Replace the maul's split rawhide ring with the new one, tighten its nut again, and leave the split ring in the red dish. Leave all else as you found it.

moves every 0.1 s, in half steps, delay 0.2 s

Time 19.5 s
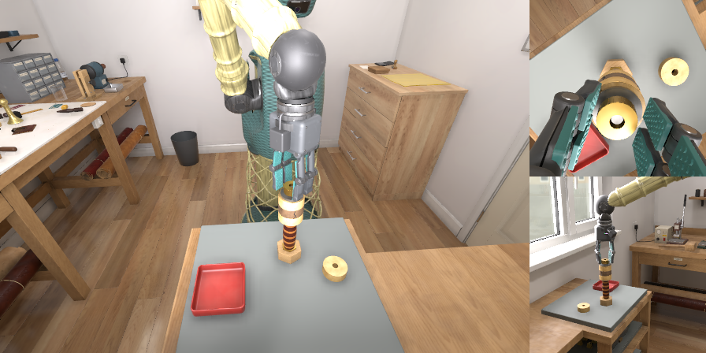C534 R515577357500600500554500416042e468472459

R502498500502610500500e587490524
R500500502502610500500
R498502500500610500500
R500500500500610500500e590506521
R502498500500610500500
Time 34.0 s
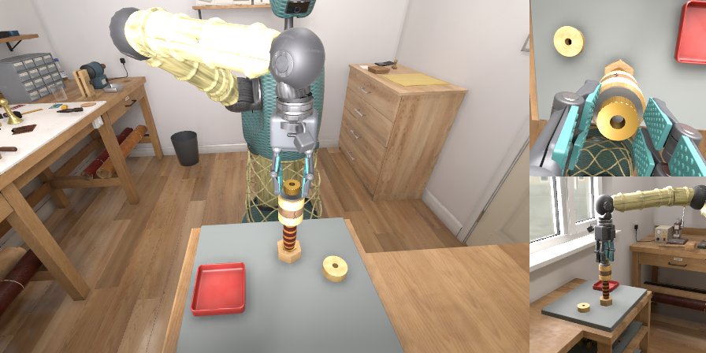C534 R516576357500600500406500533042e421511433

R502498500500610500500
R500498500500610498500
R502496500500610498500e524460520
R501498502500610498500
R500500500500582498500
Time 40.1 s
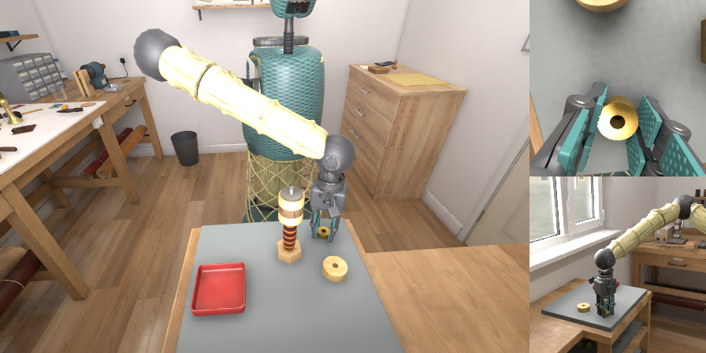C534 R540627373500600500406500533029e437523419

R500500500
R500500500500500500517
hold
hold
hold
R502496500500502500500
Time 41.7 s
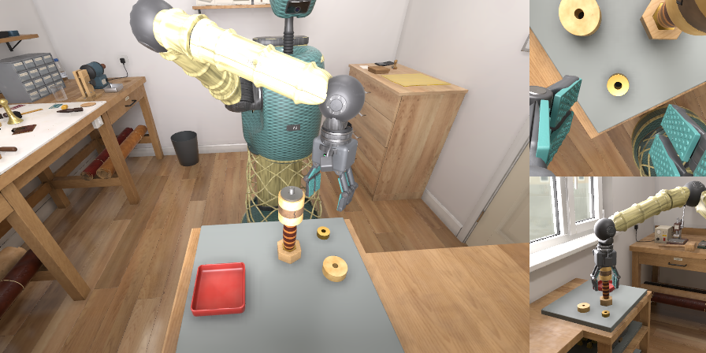C534 R539591373500600499429500570074e435505431

R461412474500534500500e488470530
R446424468500534500500e481476526
R430446458500536500500e474486520
R424474452502536500500e474498514
R433514456502534500500e478508505
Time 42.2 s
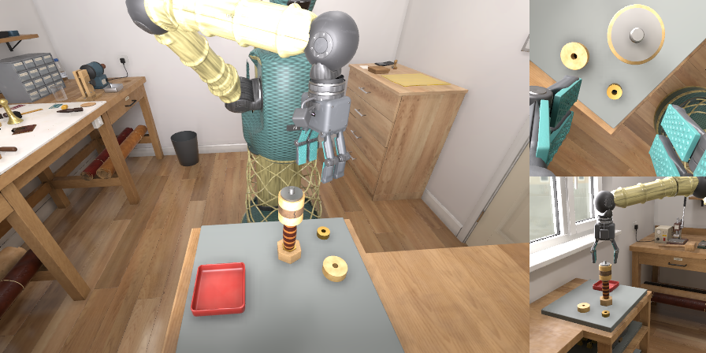C534 R526569365500600500455500590074e431498439

R451548467500532500500e482514498
R475560483500528502500e491512494
R495556497500522502500
R502546500498516501500
R502534500498512500500
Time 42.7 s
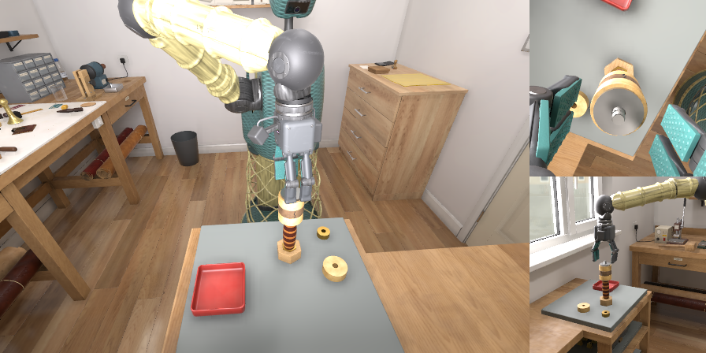C534 R515581357500600500484500599074e427501438

R500520500
hold
hold
hold
hold
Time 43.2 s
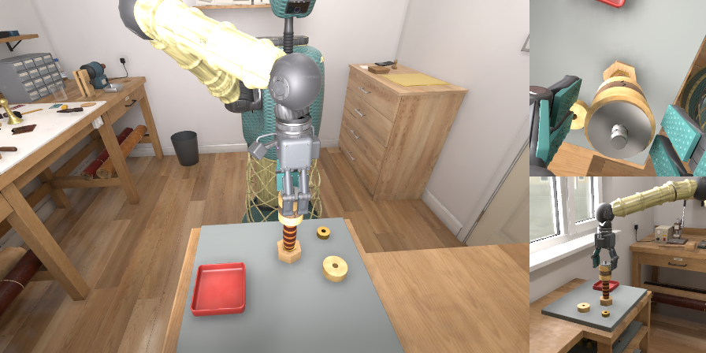C534 R515584357500600500487500599074e428501437

R502500500500500500460
R502500500500500500460
R501498502500500500460
R500498500500500500460
R500496500500500500490
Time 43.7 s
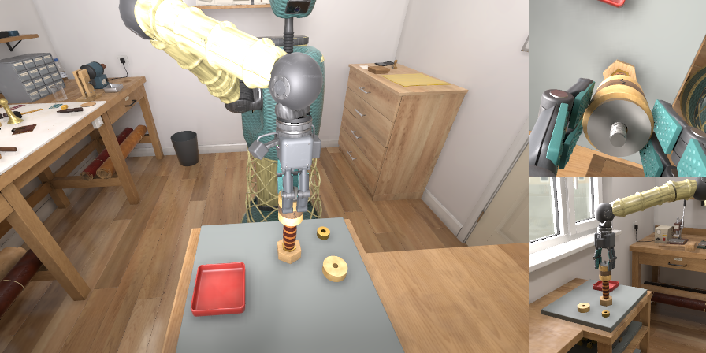C534 R516584357500600500487500599051e428501437

R500480500500500500490
R501458502500500500490
R501442502e501488511
R498436501e499486512
R486442505e492486516
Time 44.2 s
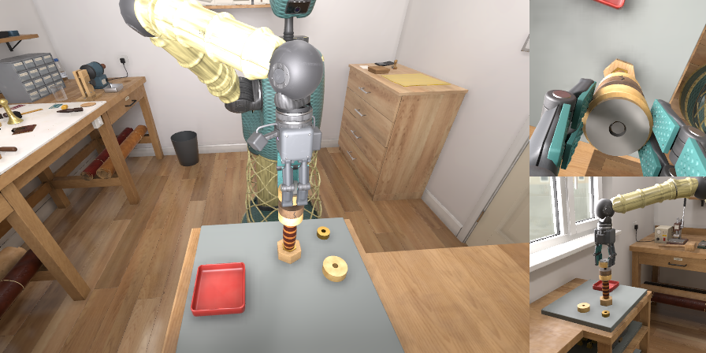C534 R516577358500600500487500599051e428499439

R470452513
R445478523
R424504530
R420536531
R427560529e431526522
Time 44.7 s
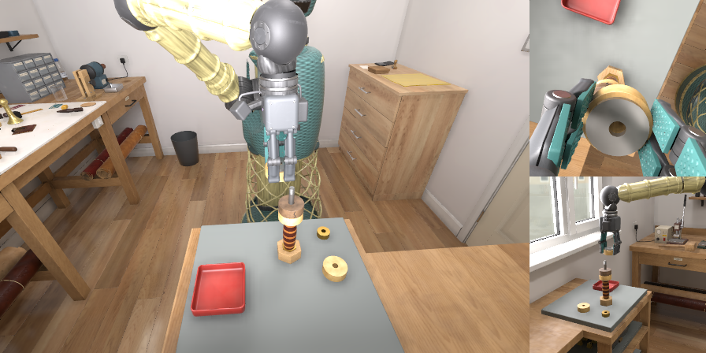C534 R504568362500600499487501599051e418497446

R443580523e442534510
R457590516e456534501
R470598513e471534493
R479600509e479532486
R486602507e488532481
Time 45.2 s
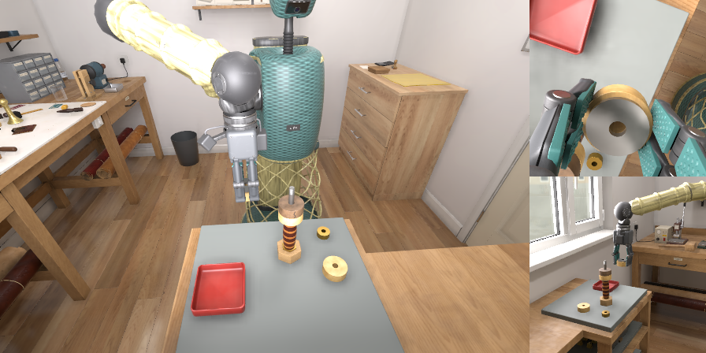C534 R489590367500600500487500599051e404505449

R491600504e493534478
R496598501e498534475
R498594501e503532474
R500574500e503524478
R500552500e504518483
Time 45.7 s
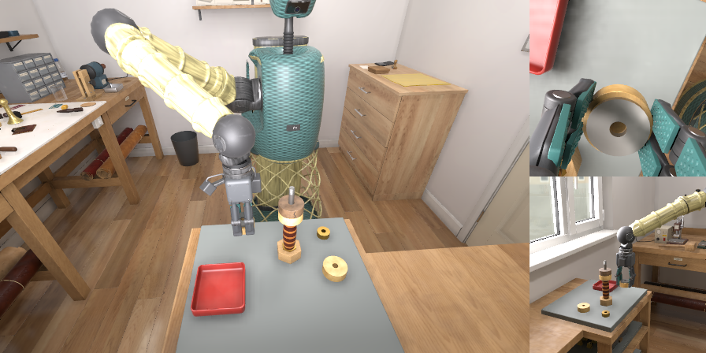C534 R487617368500600500487500599051e402514442

R500534502e503512488
R501524502e502510492
R502512500e501506496
Re500502498
hold
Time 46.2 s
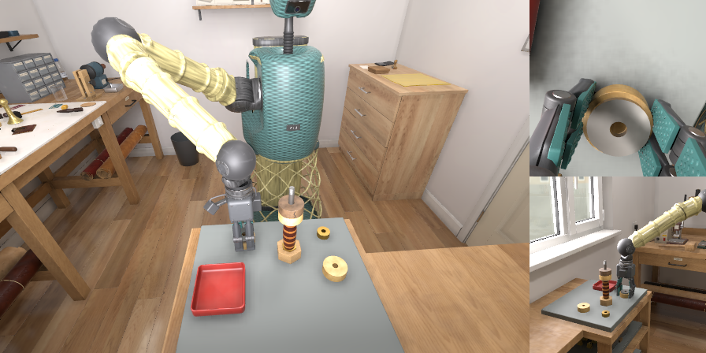C534 R487626368500600500487500599051e403517440

hold
R500504500502500500517
hold
hold
hold
R501494502
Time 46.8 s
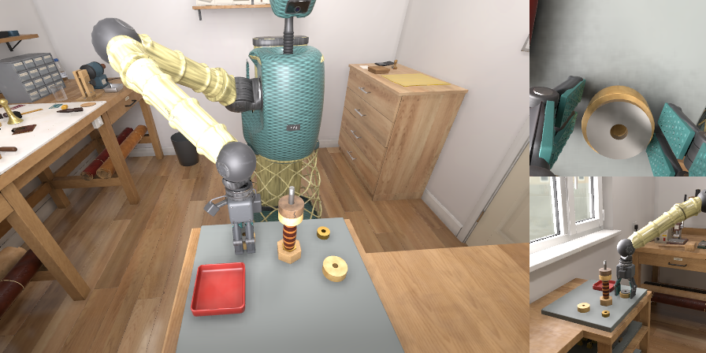C534 R487627368500600500487500599068e403518439

R502476500
R502454500
R502426500500500500503e494476523
R502406500500500500506e493472529
R504396499e497468528
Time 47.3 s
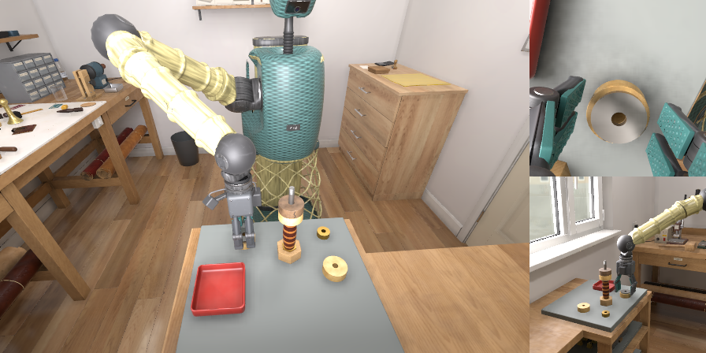C534 R487618368500600500487500599068e403514442

R509394498e504466526
R515394498e512464519
R520396493e519466515
R532398489e529466507
R543404486e541466500
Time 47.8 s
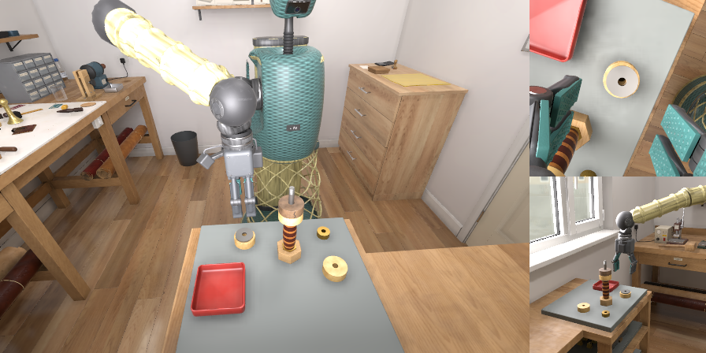C534 R490589367500600500487500599074e404505449

R557414479e554466489
R570432475e567472478
R586460468e579482466
R591490465e581494459
R567538474e555510462
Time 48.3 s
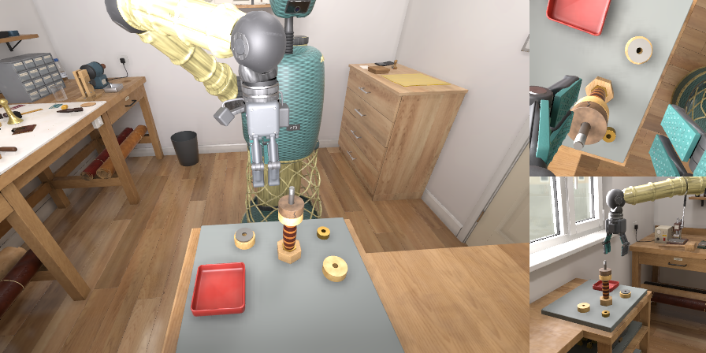C534 R506569361500600501487499599074e420497445

R533578486e524522469
R510584494e503524478
R500570498e496520484
R501550502498500500500e495516488
R501538502
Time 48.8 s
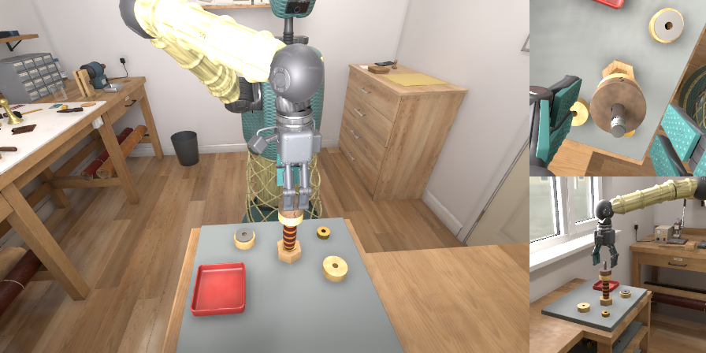C534 R515585357500600501487499599074e428502437

R500520500
R500506500
hold
hold
R500500500500500500460
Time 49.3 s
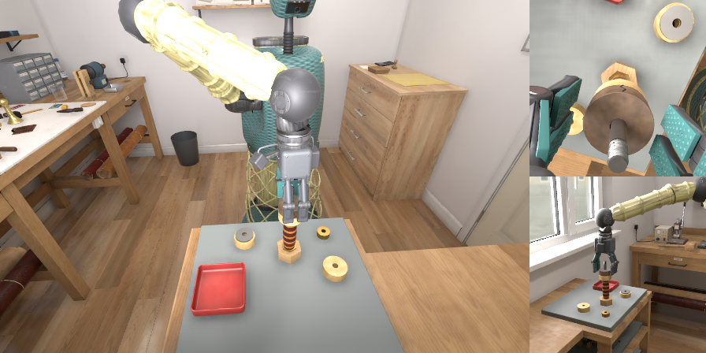C534 R516590358500600500487500599074e427503436

R500500500500500500460
R500500500500500500460
R502500500500500500460
R502500500500500500490
R500500500500500500490
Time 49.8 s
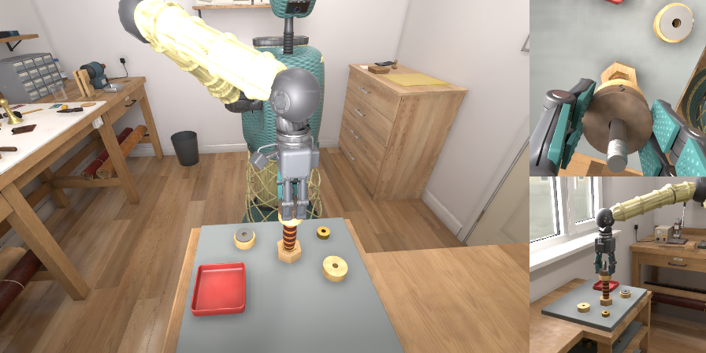C534 R515590358500600500487500599051e427503436

R500496500500500500490
R500480500
R501458502
R501442502
R501436502500502500500
R500434500e503484513
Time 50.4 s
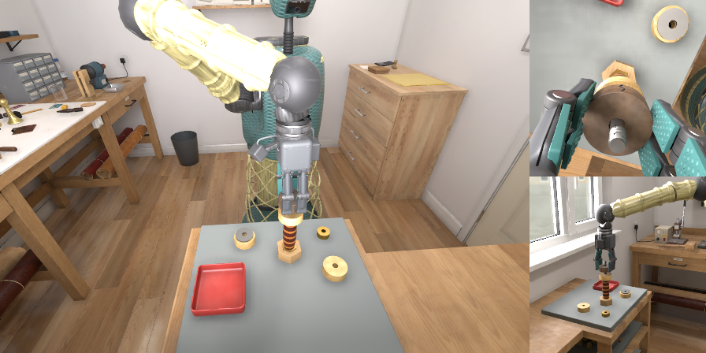C534 R515582358500600500487500599051e428500438

R497436497e499488510
R480446489
R460462478500502500500
R436484461
R418504450500502502500e470524497
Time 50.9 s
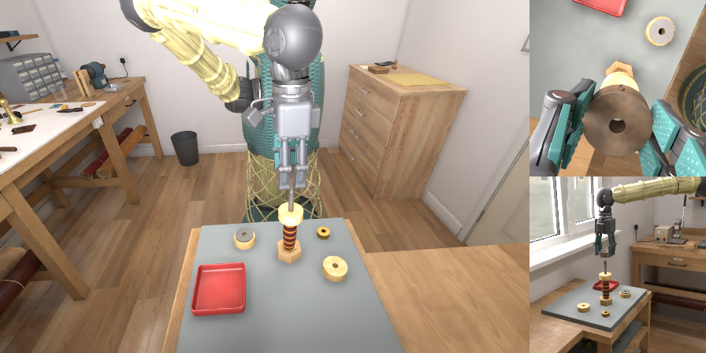C534 R511567355500600500489500599051e426497441

R412522447e467532492
R414532447500502500500e468532490
R422546451500502500500e470534486
R428560457500502502500e473536485
R439578462500502502500e477540484
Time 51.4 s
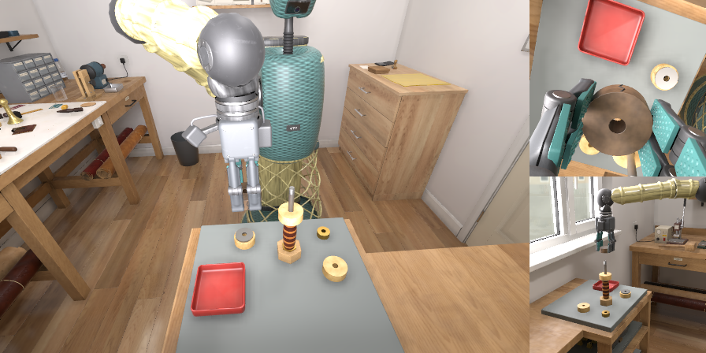C534 R489573341501600501490499600051e418506439

R450586469e479540484
R463594476498502501500e482540483
R473596483e484540482
R482596489498502500500
R489592493500502500500
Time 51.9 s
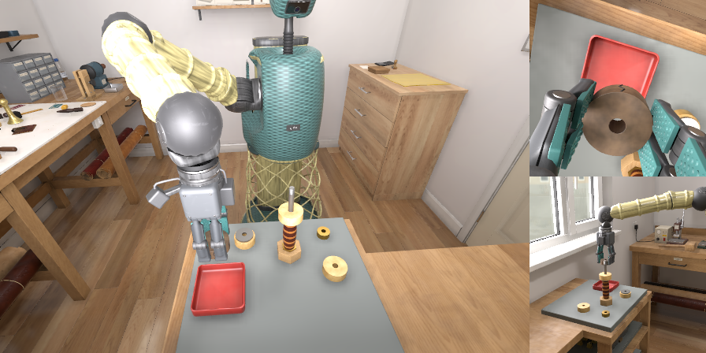C534 R477597333500600500492500600051e413517433

R497570497500502500500
R500548500
R501522502
hold
hold
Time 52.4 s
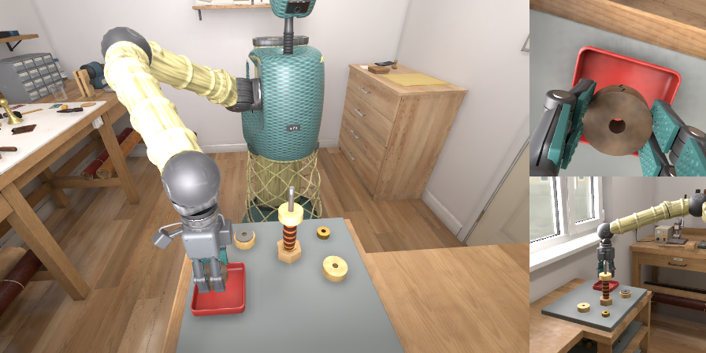C534 R475614332500600500493500600051e412522430

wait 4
R502498500
hold
hold
hold
R505516503
R511534507e500514492
R509544504e499520489
